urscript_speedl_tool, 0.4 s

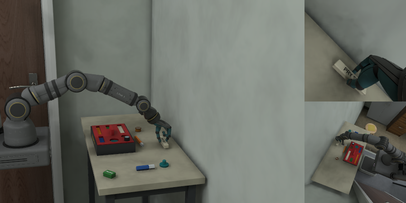R 63 679 1708, 0 100 0, 97 0 22, 9, tips 13 23 104, 13 53 106, 5 37 58. Base. Camera 703, 0 28 96, 100 -1 0

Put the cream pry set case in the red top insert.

speedl(in_tool([0.090, -0.142, -0.101, 0.00, 0.02, 0.00]), a=5)
rq_move(255)
set_thumb([0.000, 0.000, 0.000])
set_index([0.000, 0.000, 0.000])
set_middle([0.000, 0.000, -0.004])
set_base([0.000, 0.000, 0.000])
